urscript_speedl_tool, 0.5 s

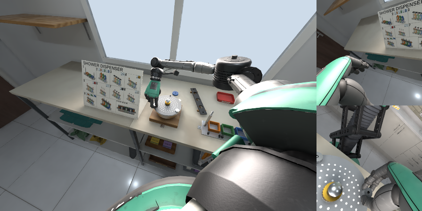R -9 445 434, 1 100 1, -26 1 -97, 11, tips 16 33 124, 25 57 125, 6 62 125, -10 43 55, -22 42 51. L -361 165 127, 0 100 0, 53 0 -85, 96, tips 15 12 123, 21 -106 124, 4 -106 125, -13 -107 122, -28 -104 102. Base. Head -32 45. Camera 556, 1 72 69, 100 -2 0

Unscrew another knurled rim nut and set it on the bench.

speedl(in_tool([0.000, 0.001, 0.000, 0.00, 0.00, 0.20]), a=5) # right
rq_move(227) # right
set_thumb([0.000, -0.040, 0.014]) # right
set_index([0.004, 0.019, 0.006]) # right
set_middle([0.001, 0.023, 0.007]) # right
set_ring([0.000, 0.000, 0.000]) # right
set_little([0.000, 0.000, 0.000]) # right
speedl(in_tool([0.000, 0.000, 0.000, 0.00, 0.00, 0.00]), a=5) # left
rq_move(0) # left
set_thumb([0.000, 0.000, 0.000]) # left
set_index([0.000, 0.000, 0.000]) # left
set_middle([0.000, 0.000, 0.000]) # left
set_ring([0.000, 0.000, 0.000]) # left
set_little([0.000, 0.000, 0.000]) # left
set_base([0.000, 0.000, 0.000])
set_head([0.00, 0.00])
